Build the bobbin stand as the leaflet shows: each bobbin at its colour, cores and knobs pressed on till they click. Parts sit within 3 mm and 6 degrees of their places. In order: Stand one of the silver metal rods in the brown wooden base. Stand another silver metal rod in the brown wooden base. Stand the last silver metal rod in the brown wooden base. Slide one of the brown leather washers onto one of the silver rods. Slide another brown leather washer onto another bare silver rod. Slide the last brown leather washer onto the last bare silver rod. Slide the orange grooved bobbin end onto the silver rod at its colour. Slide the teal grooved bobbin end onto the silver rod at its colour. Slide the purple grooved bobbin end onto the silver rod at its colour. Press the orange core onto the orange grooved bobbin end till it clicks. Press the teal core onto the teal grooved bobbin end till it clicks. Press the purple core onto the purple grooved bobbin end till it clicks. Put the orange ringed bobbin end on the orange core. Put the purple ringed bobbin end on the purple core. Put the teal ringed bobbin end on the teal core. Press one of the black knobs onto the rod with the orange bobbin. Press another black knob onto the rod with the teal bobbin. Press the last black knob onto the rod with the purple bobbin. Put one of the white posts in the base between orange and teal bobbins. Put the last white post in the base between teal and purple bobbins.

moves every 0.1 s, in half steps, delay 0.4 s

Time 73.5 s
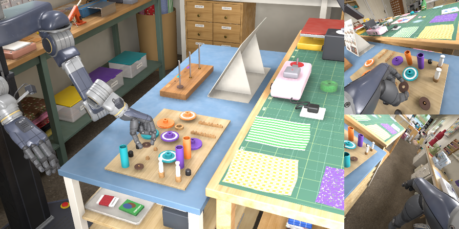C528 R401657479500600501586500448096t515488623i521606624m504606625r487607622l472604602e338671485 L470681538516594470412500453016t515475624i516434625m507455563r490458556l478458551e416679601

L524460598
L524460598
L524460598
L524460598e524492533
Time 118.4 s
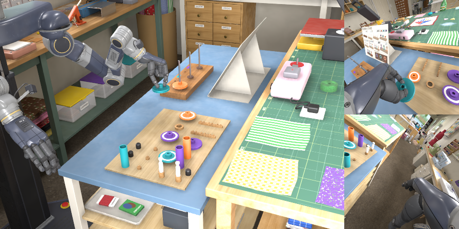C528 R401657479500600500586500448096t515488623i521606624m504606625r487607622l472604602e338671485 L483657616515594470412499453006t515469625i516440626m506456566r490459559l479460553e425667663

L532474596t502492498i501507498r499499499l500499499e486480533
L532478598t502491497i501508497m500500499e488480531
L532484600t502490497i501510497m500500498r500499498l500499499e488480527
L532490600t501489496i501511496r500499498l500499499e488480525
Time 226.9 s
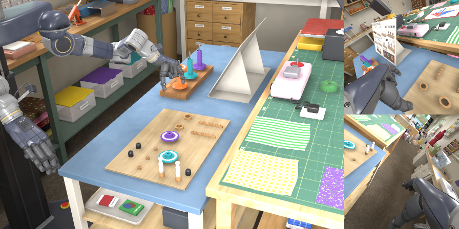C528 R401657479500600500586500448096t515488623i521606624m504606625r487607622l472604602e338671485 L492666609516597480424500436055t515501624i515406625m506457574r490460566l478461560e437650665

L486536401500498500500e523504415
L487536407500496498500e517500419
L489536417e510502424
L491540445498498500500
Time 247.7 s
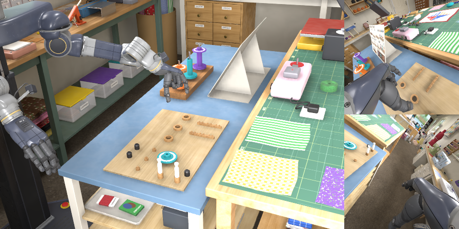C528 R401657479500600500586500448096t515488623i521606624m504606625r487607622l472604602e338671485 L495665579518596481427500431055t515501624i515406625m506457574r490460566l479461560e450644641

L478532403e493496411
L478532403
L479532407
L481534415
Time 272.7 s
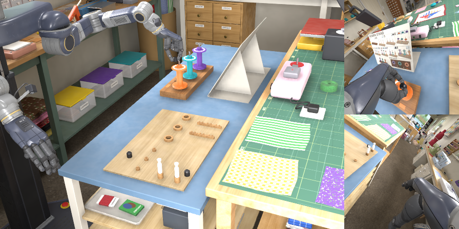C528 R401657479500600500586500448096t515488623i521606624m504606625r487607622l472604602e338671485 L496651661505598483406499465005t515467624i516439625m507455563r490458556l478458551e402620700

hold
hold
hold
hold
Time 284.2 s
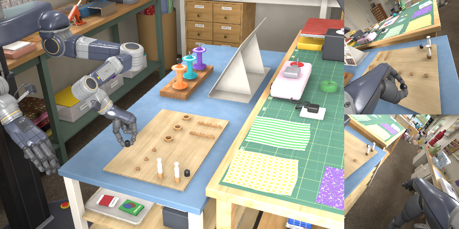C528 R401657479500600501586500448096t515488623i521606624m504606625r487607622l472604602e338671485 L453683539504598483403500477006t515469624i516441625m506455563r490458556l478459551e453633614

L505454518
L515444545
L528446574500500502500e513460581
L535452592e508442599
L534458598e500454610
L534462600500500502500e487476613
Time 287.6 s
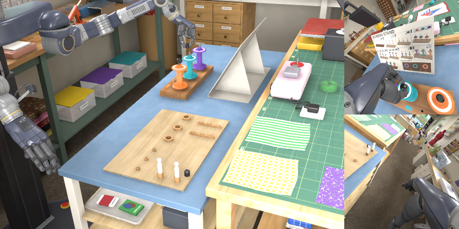C528 R401657479500600500586500448096t515488623i521606624m504606625r487607622l472604602e338671485 L510650693498598481403494477006t515469624i516441625m506455563r490458556l478459551e412625695

hold
hold
hold
L498496498
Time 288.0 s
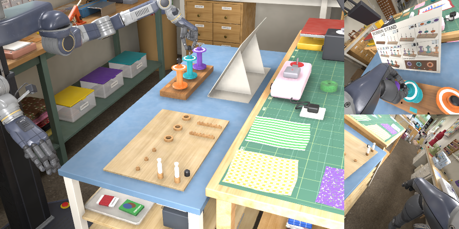C528 R401657479500600500586500448096t515488623i521606624m504606625r487607622l472604602e338671485 L511654695498598482403494477006t515469624i516441625m506455563r490458556l478459551e413626695

L496496496
hold
hold
hold
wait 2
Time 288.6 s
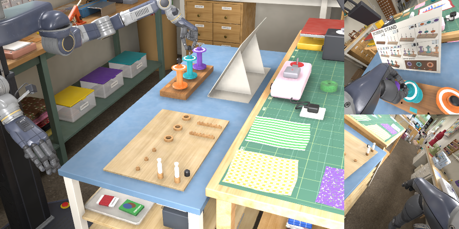C528 R401657479500600500586500448096t515488623i521606624m504606625r487607622l472604602e338671485 L511653695498598482403494477006t515469624i516441625m506455563r490458556l478459551e413626695

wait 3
L498502498
L498508496500500502500
L498512498
L498512500
L496512500
L496512498
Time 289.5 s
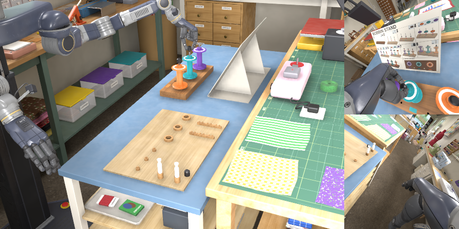C528 R401657479500600500586500448096t515488623i521606624m504606625r487607622l472604602e338671485 L511655694497598482403493477006t515469624i516441625m506455563r490458556l478459551e413627695

L498510500
L498508500
L496508498
hold
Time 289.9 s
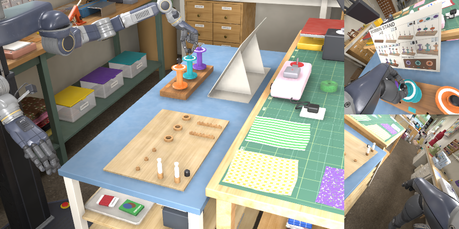C528 R401657479500600500586500448096t515488623i521606624m504606625r487607622l472604602e338671485 L511658694497598482403493477006t515469624i516441625m506455563r490458556l478459551e413629695

L498500500
L498494502
L498488500
L498484500
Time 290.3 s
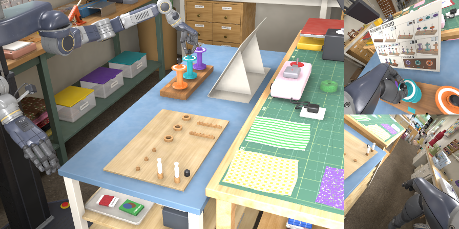C528 R401657479500600500586500448096t515488623i521606624m504606625r487607622l472604602e338671485 L511658694498598482403494477006t515469624i516441625m506455563r490458556l478459551e413629695

hold
L496492498
hold
hold
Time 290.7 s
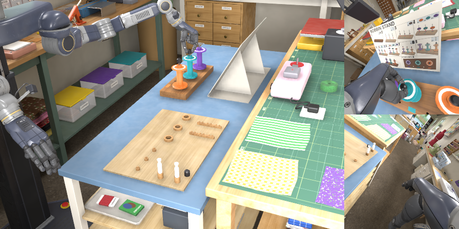C528 R401657479500600500586500448096t515488623i521606624m504606625r487607622l472604602e338671485 L512657694497598482403493477006t515469624i516441625m506455563r490458556l478459551e413628695

L498504500
L496510500t502488497i502510497r500499500
L496506500t500496499i500503499r500499500
Lt500501500i500499500r500501500
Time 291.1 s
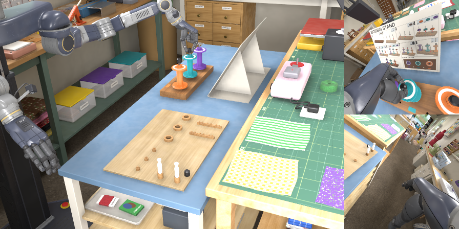C528 R401657479500600500586500448096t515488623i521606624m504606625r487607622l472604602e338671485 L512656694497598482403493477006t515469624i516441625m506455563r490458556l478459551e413628695

Lt500502500i500498500r500501500
Lt500503500i500497500
Lt500504500i500496500
Lt500505500i500493500m500502504r500500503l500500503
Lt500503500m500501504r500501504l500501503
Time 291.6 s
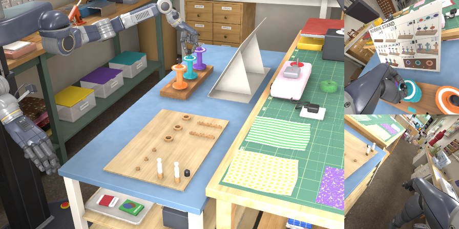C528 R401657479500600500586500448096t515488623i521606624m504606625r487607622l472604602e338671485 L511658694497598482403493477009t516471625i516439626m506455563r490458556l478459551e413629695

Li499496500m500501507r500501507l500501504
Lm500500506l501502504
Lm500500502r500501504l500500503
Lm500500502r500500502l500500502
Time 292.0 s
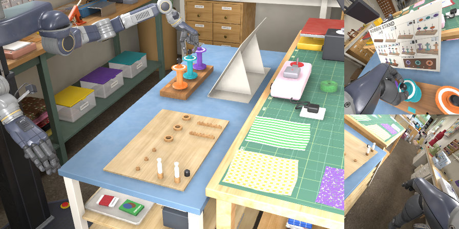C528 R401657479500600500586500448096t515488623i521606624m504606625r487607622l472604602e338671485 L511658694497598482403493477016t515476625i516432626m506456566r490459559l478459553e413629695

L498494498m500501503r500500502l500500502
L498474498l501501502e502484500
L497456490m500500502e502470502
L495460454498500498500m500499501
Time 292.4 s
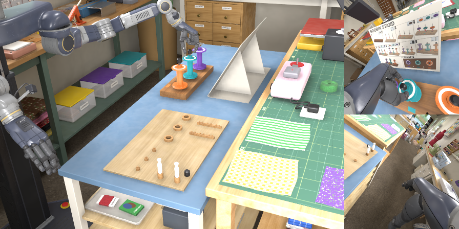C528 R401657479500600500586500448096t515488623i521606624m504606625r487607622l472604602e338671485 L511658694497598482403493477017t515476625i515431626m506456570r490460564l478460557e413629695

L493476419498502498500m500499501
L492490399
L492496393498502500500e510502495
L492498393e512502493
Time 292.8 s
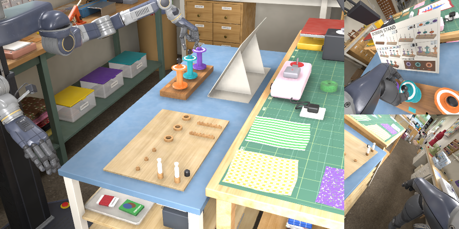C528 R401657479500600500586500448096t515488623i521606624m504606625r487607622l472604602e338671485 L511651687498598481403494478017t515476625i515430626m506457573r490460566l479461559e413625695

L492498393498502498500e521498489
L490498393498504498500e525502485
L490498393e531498482
L492498393498502498500e535496478
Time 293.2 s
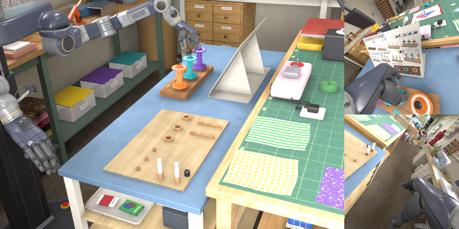C528 R401657479500600500586500448096t515488623i521606624m504606625r487607622l472604602e338671485 L510650668498598481402494479017t515476625i515430626m506457574r490460566l479461559e415626694

L494500393496502498500e540494474
L492504393e542496470
L492506393498502498500e546496465
L492508395498504498500e548496459
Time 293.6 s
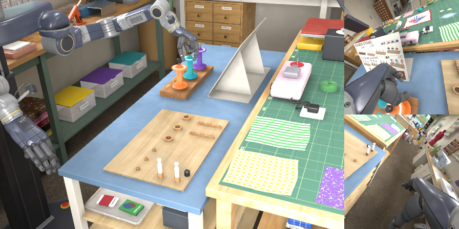C528 R401657479500600500586500448096t515488623i521606624m504606625r487607622l472604602e338671485 L509650641500598480402496481017t515476625i515430626m506457574r490460566l479461559e421625690

L492510395e549498455
L492512395498502500500e551498447
L492516395498502498500e547500447
L492518395498502498500e545502443
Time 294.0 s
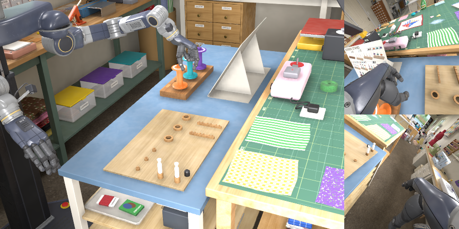C528 R401657479500600500586500448096t515488623i521606624m504606625r487607622l472604602e338671485 L508652618500598478402496483017t515476625i515430626m506457574r490460566l479461559e430625683

L492520397498502498500e544500438
L492522397498502498500
L492524397498502498500
L492526399498502498500
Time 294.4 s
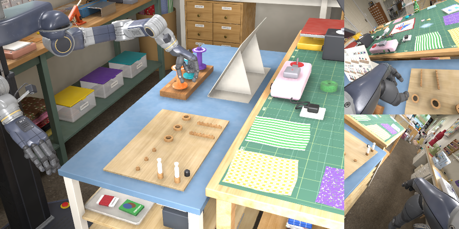C528 R401657479500600500586500448096t515488623i521606624m504606625r487607622l472604602e338671485 L507656598500597477401497484017t515476625i515430626m506457574r490460566l479461559e441624671

L492528399498502498500e531506420
L494530399498502498500e525506421
L494532401498502498500e519512419
L492536403498502498500e515512415
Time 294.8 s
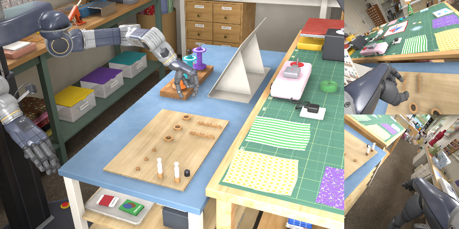C528 R401657479500600500586500448096t515488623i521606624m504606625r487607622l472604602e338671485 L506662572501597476401498486017t515476625i515430626m506457574r490460566l479461559e449626656

L492536403498502498500e509512414
L494534401496502498500e503516410
L494534401e497512408
L492538403498502498500e492512405
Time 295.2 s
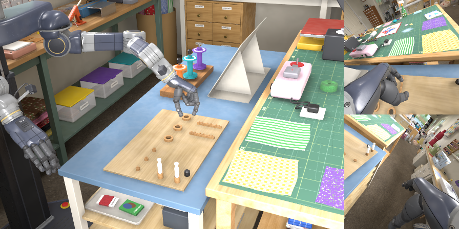C528 R401657479500600500586500448096t515488623i521606624m504606625r487607622l472604602e338671485 L505669553501597475401498487017t515476625i515430626m506457574r490460566l479461559e454627638

L494536403e484510401
L494534405498502498500e476510402
L493532413496502498500e471510408
L494528436
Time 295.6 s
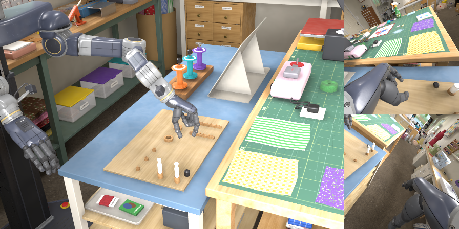C528 R401657479500600500586500448096t515488623i521606624m504606625r487607622l472604602e338671485 L504677531502596474401499489017t515476625i515430626m506457574r490460566l479461559e454630618

L496520460498500498500
L499510482
hold
hold
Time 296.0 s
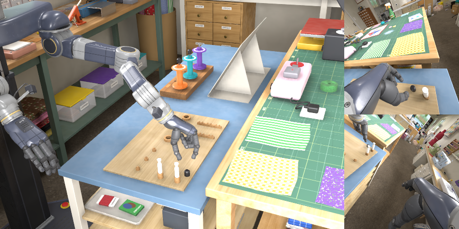C528 R401658479500600500586500448096t515488623i521606624m504606625r487607622l472604602e338671485 L503685512502596473401499490017t515476625i515430626m506457574r490460566l479461559e448632599

hold
hold
hold
L500500504
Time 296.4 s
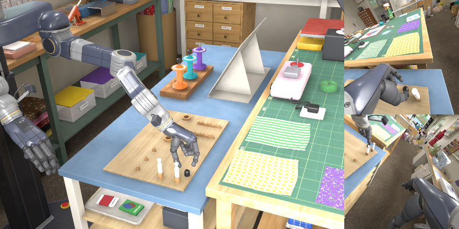C528 R401657479500600500586500448096t515488623i521606624m504606625r487607622l472604602e338671485 L503686510503596472401500490017t515476625i515430626m506457574r490460566l479461559e447633596

hold
L500498504
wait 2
L498516502
L498534502
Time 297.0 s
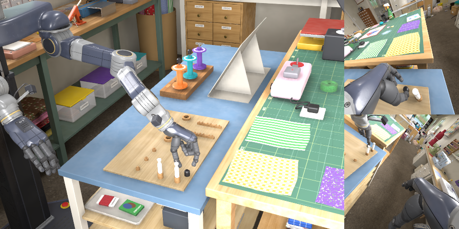C528 R401657479500600501586500448096t515488623i521606624m504606625r487607622l472604602e338671485 L503686510503596472401500490017t515476625i515430626m506457574r490460566l479461559e447633596

L498538502
L500530502
L500516504
L498504504
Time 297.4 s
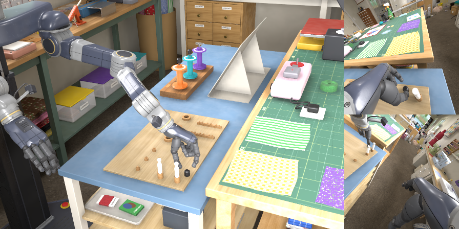C528 R401657479500600500586500448096t515488623i521606624m504606625r487607622l472604602e338671485 L503690510503596472401500490017t515476625i515430626m506457574r490460566l479461559e446635596

hold
L498498502t500495500i500505500
Lt500494500i500506500
Li500506500
